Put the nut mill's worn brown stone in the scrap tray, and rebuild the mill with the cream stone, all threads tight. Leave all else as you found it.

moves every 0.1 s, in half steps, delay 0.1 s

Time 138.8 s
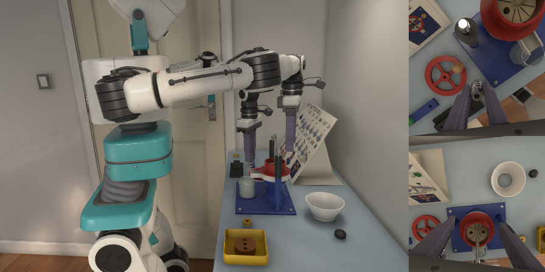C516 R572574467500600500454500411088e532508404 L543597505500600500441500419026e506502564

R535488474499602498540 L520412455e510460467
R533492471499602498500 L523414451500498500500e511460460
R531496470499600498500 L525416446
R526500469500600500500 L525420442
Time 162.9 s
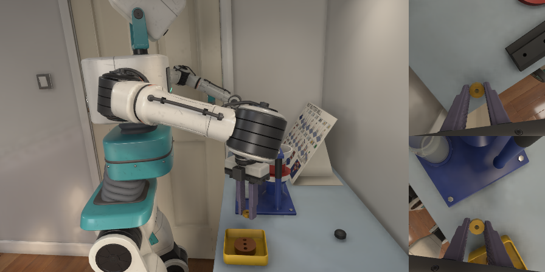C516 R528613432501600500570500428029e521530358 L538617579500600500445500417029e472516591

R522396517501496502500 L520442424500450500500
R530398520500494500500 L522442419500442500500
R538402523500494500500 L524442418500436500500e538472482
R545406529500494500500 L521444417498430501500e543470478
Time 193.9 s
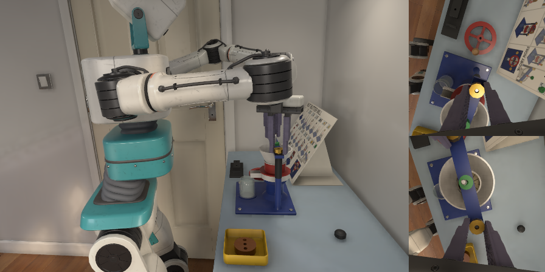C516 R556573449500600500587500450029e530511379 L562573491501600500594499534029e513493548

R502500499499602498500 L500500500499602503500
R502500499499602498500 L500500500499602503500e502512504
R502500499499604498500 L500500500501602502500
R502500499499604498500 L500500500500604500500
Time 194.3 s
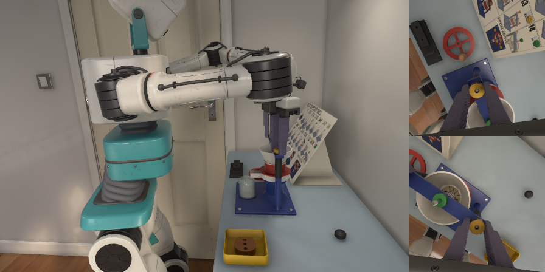C516 R556573449500600500523500403029e530510379 L561573491500600500589500455029e514495549

R502500499499602498500 L500500500501604502500e503510501
R502500499499602498500 L500500500501604502500
R502500499498604501500 L500500500500604500500
R502500499500604500500e499488503 L500500500500602500500e503508501
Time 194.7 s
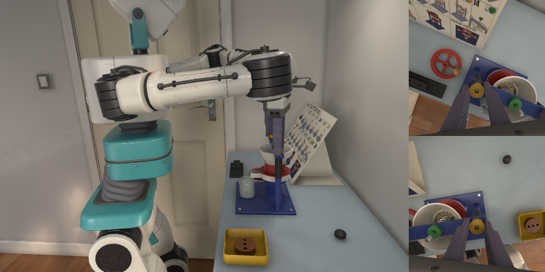C516 R556573449500600500448500414029e530509378 L561573491500600500531500405029e514498549

R502500499499604498500 L500500500500602500500
R501500497497604499500 L500500500500604500500
R502500499500602500500 L500500500500604500500e502506499
R501500497500602500500 L500500500502602499500
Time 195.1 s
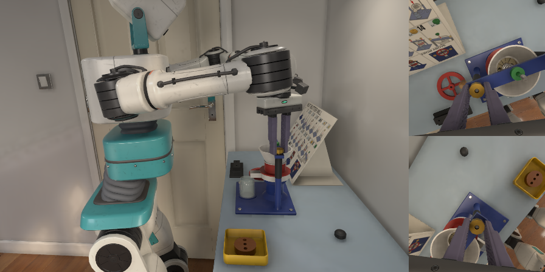C516 R556573449500600500406500467029e530507379 L561573491500600500464500407029e515501550

R501500497500604500500 L500500500502602499500
R501500497500604500500 L500500500500604500500
R501500497500604500500 L500500500500604500500e502506499
R501500497500604500500e499486503 L499502498502604499500
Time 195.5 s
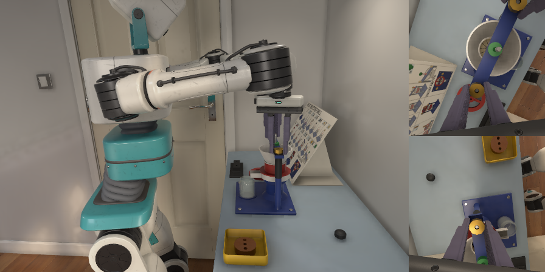C516 R556573449500600500414500552029e530506379 L561573491500600500405500468029e515503550

R499500498500604500500 L499502498502604499500
R499500498500604500500 L499502498500604500500
R500500500498604501500 L500502500500604500500e501508502
R502500499498596501500 L500500500500596500500
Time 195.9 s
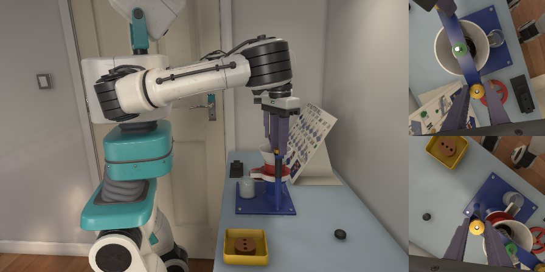C516 R556573449500600501476499597028e529504378 L561573491500600500410500544028e515504550

R502500499499560498500 L501500502500560500500
R502500499499524498500 L500500500500524500500
hold
hold
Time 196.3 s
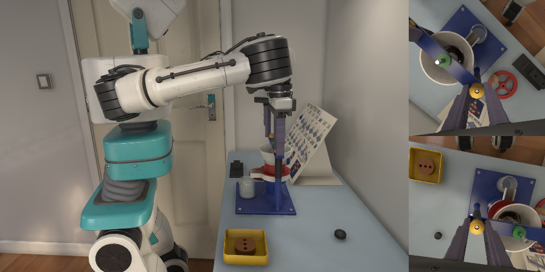C516 R556573449500600500511500599027e529503379 L561573491500600500431500572027e515505551

R500500500500502500514 L500500500500504500514
hold
hold
R500496500500504500500 L500498500
R500480500 L500478500
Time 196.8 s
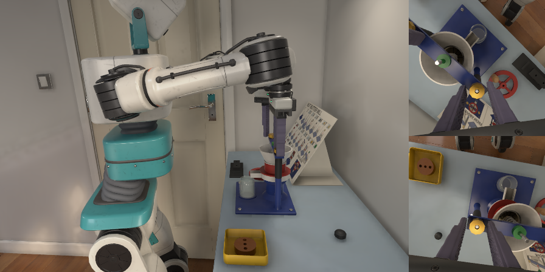C516 R556573449500600500511500599041e529503379 L561573491500600500432500573041e515505550

R500462500500502500503 L499458503500498500500
R505456491500508500500 L499456513500488500500
R513464484500514500500 L498466531500478500500e483478522
R526486469498522501500 L497488555500466500500e477488538
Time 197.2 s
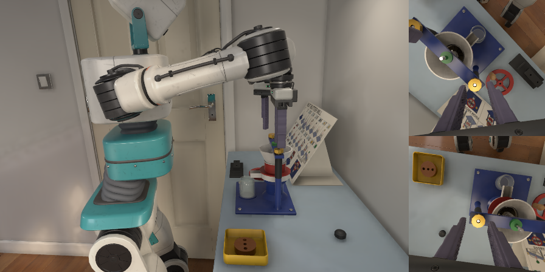C516 R557566448501600500516500599044e529500378 L561565493500600500427500569041e515503551

R540510455500530500500 L495514574500452500500e472506551
R550536444500542500500 L493546581500436500500e468520557
R554556438500554500500 L494570579500424500500e470530552
R554566438500562500500 L496586567501418502500e474534541
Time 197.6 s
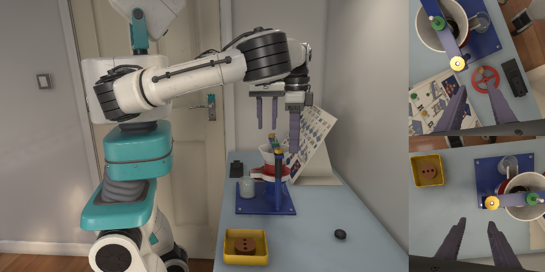C516 R566570438500600500542500591044e528501374 L560571509501600500406501534041e508503562

R550570439500566500500 L497596554501416502500e480534530
R549574442500568500500 L497602538500420500500
R546576446499568498500 L498602527500430500500
R543580449499566498500 L500592515500446500500
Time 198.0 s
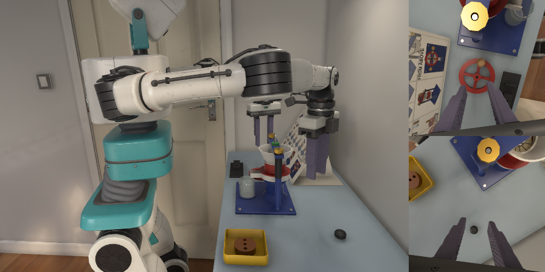C516 R576583426499600501577500563044e527509369 L559589519500600500402500480041e504511569

R542582450499564498500 L499574509502464499500
R539586453500558500500 L499542503501482497500
R534586462500552500500 L500512500
R524578475499540498500
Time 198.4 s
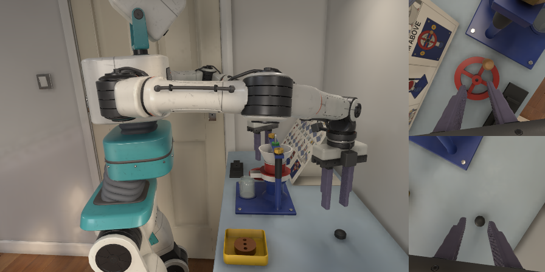C516 R586604414499600501599501515044e528518370 L559605522500600500412501452041e504519569

R515564485499526498500
R506536493499512498500
R501512497
hold
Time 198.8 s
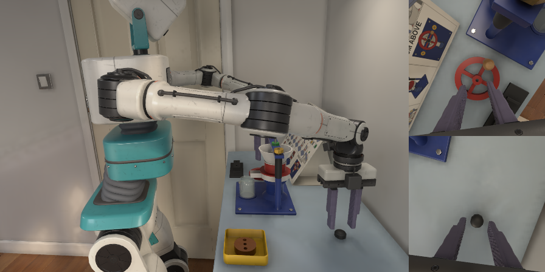C516 R589615411500600500600500498044e528525373 L559605521501600500412501452041e504518569

hold
L500518500
L500538500
L500554500e507520491
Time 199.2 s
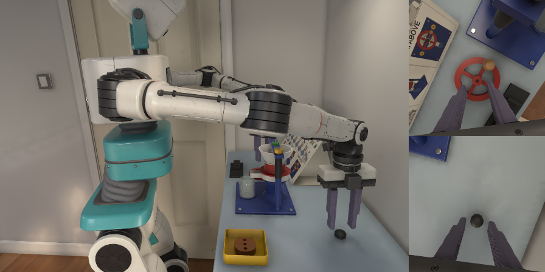C516 R589615411500600500600500498044e528525373 L559608522501600500412501452041e504519569

L500558500498500501500e510522487
L499548498
L500534500500500500500
L500522500
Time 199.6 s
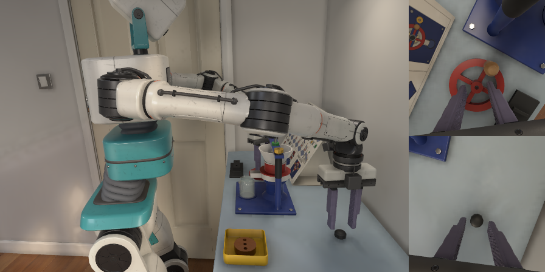C516 R589615411500600500600500498044e528525372 L559619521500600500412500452041e505524567

L500512500
hold
hold
L500500500500500500460
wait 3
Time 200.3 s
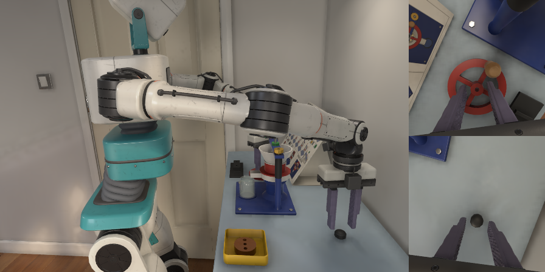C516 R589615411500600500600500498044e528525373 L559621522500600500412500452041e506526566

hold
hold
hold
hold
L500478500
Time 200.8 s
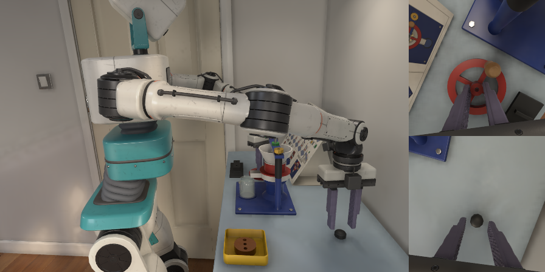C516 R589615411500600500600500498044e528525373 L559621522500600500412500452025e506526566

L501452497
L501424497
L501404497
Re500498500 L502394495e495450509
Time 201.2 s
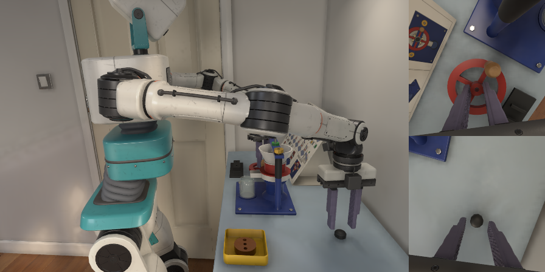C516 R589615411500600500600500498044e528525373 L559612521500600500412500452025e505522568

L500394489e495446504
L498396486500498500500e499452498
L499396483e498454496
L499398477
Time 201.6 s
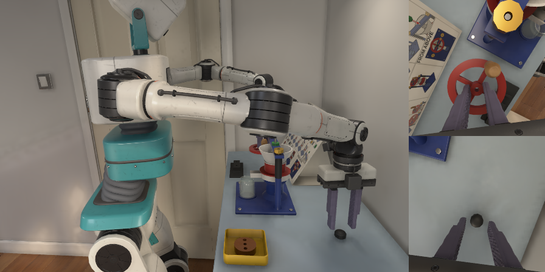C516 R589615411500600500600500498044e528525373 L559589519500600500413500452025e504511569

L500398470
L501402462
L500406454
L499414442e519456457
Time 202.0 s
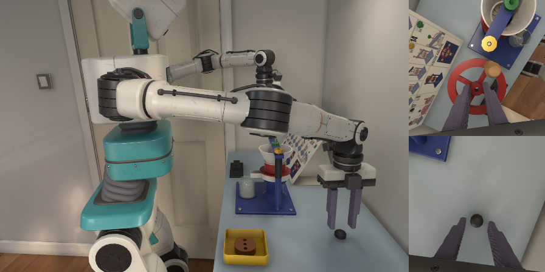C516 R589615411500600500600500498044e528525373 L559567513500600500413500451025e505502565

L500424428500498500500e523458447
L499442416e527464436
L499462407e530474428
L499488400e530486427
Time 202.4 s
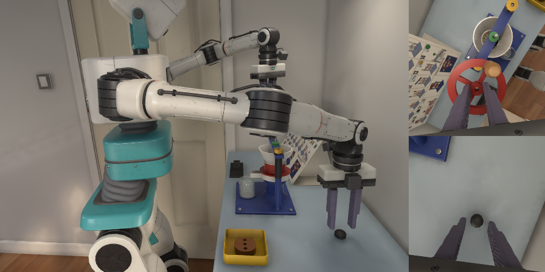C516 R589615411500600500600500498044e528525373 L559550498500600500413500451025e511493554

L499510400e529500429
L499532411e525510437
L500544428e521516448
L501544456e513518470
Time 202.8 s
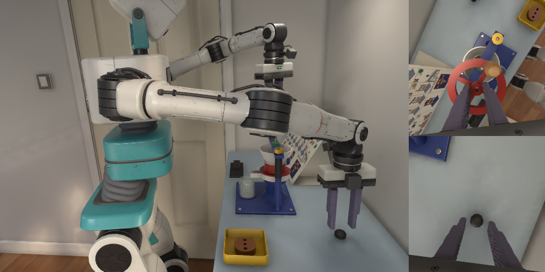C516 R589615411500600500600500498044e528525373 L559552476500600501413500451025e517492538

L500536480e507516491
L499520494
hold
hold
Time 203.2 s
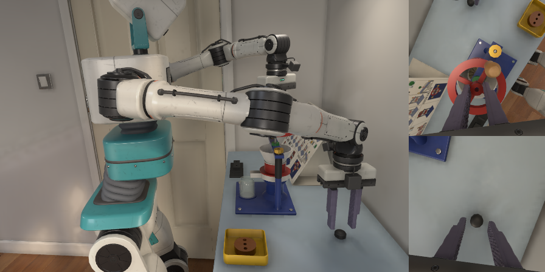C516 R589615411500600500600500498044e528525373 L559560470500600500413500450025e519495534

hold
L499500503
L499502503
L498508501
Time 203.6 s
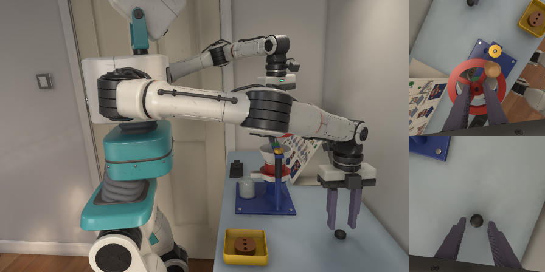C516 R589615411500600500600500498044e528525373 L559560470500600500413500451025e519495534

L498512501
L501508502
hold
hold
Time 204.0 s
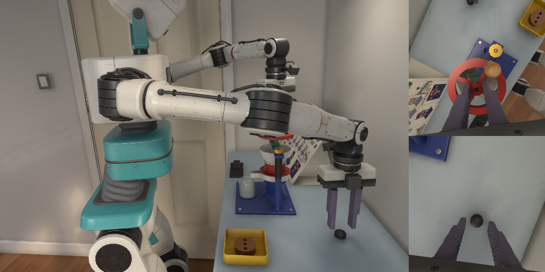C516 R589615411500600500600500498044e528525373 L559562470500600500413500451025e519497534

hold
R501512502 L499522498
R501526502 L499542498
R499532503 L500536500
R500528500 L500516500500500500515
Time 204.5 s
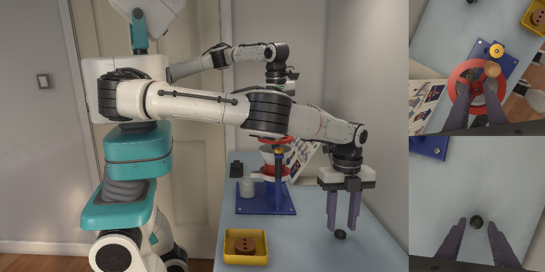C516 R589618411500600500600500498044e528527374 L559567470500600500413500450025e520499534

R500520500
R500512500
R500506500
R500502500
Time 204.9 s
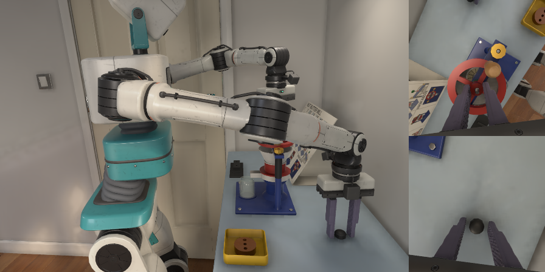C516 R589623411500600500600500498044e528529375 L559569470500600500413500450029e520500535

hold
R500500500500500500460
R500500500500500500460
R500500500500500500460
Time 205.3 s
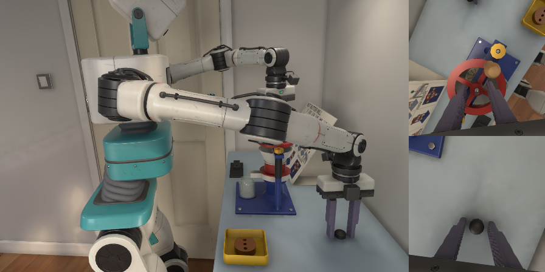C516 R589623411500600500600500498043e528529375 L559569470500600500413500450040e520500535

R500500500500500500468
hold
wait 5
R500476500500492500500 L501484502
R501452502500476500500 L500466504500498500540
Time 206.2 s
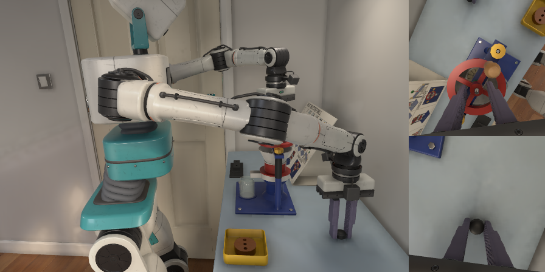C516 R589623411500600500600500499028e528529375 L559569470500600500413500450040e520500535

R501430508500446500500 L499458522500496500540
R501420517500416500500 L497462545500492500540e484476535
R502422525501402502500 L495462570500486500540e476476556
R502432530499398503500 L494460587500482500529e470480567
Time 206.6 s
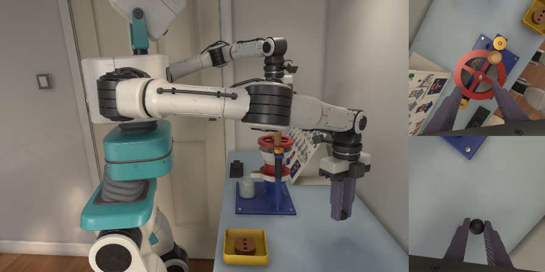C516 R589607414501600500589499546028e528522372 L558560477500600500416500446072e518496539

R501440532500398500500 L495460596500478500500e465486571
R500446535500398500500 L494464598501476502500e462488568
R500450535500398500500 L492468599501476502500e458490566
R498456536501398502500 L493472601501476502500e457494562
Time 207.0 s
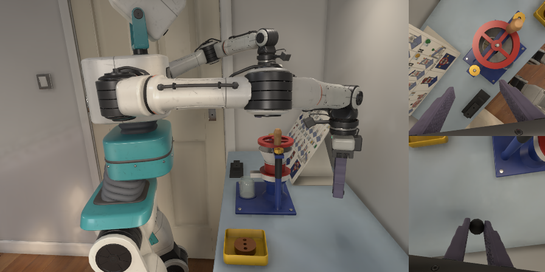C516 R589594421500600500531500595028e530516376 L557551498500600500426500433090e510493554

R496458536501398502500 L495476600500478500500e457500557
R495460535500398500500 L495480596502482499500e458500550
R493460535500396500500 L494494579503486501500
R494462537501396502500 L496504558501490502500
